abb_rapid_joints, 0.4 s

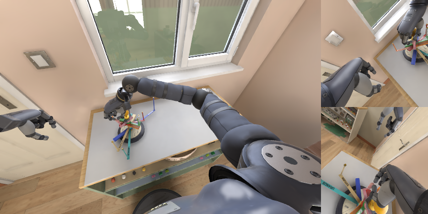R joints 69 26 -69 95 79 -66 -11, 524 20 182, 0 2 -100, 28 96 2, 0, tips 18 36 106, 19 58 108, 6 44 75, -10 40 66, -21 39 59. L joints 53 60 -34 122 67 -84 28, 501 253 269, 2 -1 -100, -94 33 -2, 20, tips 15 -22 125, 15 -72 126, 6 -43 74, -10 -40 66, -21 -39 60. Torso joints 711. Base. Head -26 46. Camera 123 -34 623, 63 -30 -72, -43 -90 0
T_ROB_R: MoveAbsJ [69.4,25.9,-68.5,95.5,79.2,-65.6,-10.7], vmax, fine, tool0;
T_ROB_R: g_MoveTo 0.0;
T_ROB_R: Set_thumb [17.7,36.5,106.0];
T_ROB_R: Set_index [18.7,58.1,107.9];
T_ROB_R: Set_middle [5.8,43.8,74.6];
T_ROB_R: Set_ring [-9.7,40.2,66.2];
T_ROB_R: Set_little [-21.1,39.1,59.5];
T_ROB_L: MoveAbsJ [52.6,60.4,-34.1,121.9,66.6,-84.3,28.3], vmax, fine, tool0;
T_ROB_L: g_MoveTo 20.1;
T_ROB_L: Set_thumb [14.7,-22.4,124.7];
T_ROB_L: Set_index [15.2,-71.8,126.1];
T_ROB_L: Set_middle [5.9,-43.2,73.6];
T_ROB_L: Set_ring [-9.7,-40.3,65.7];
T_ROB_L: Set_little [-21.1,-39.0,59.5];
Set_torso [710.7];
Set_base [0.0,0.0,0.0];
Set_head [-25.7,45.9];

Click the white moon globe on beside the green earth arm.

T_ROB_R: MoveAbsJ [70.0,26.1,-68.1,95.3,79.8,-66.2,-10.9], vmax, fine, tool0;
T_ROB_R: g_MoveTo 5.5;
T_ROB_R: Set_thumb [17.9,31.6,106.7];
T_ROB_R: Set_index [18.0,61.5,108.2];
T_ROB_R: Set_middle [5.7,43.8,74.7];
T_ROB_R: Set_ring [-9.8,39.8,66.6];
T_ROB_R: Set_little [-20.9,39.2,59.5];
T_ROB_L: MoveAbsJ [52.6,60.4,-34.1,121.7,66.6,-84.2,28.2], vmax, fine, tool0;
T_ROB_L: g_MoveTo 20.2;
T_ROB_L: Set_thumb [14.8,-21.7,124.7];
T_ROB_L: Set_index [15.0,-72.0,126.0];
T_ROB_L: Set_middle [5.8,-43.4,73.9];
T_ROB_L: Set_ring [-9.7,-40.3,65.4];
T_ROB_L: Set_little [-20.8,-38.9,59.5];
Set_head [-25.9,45.9];
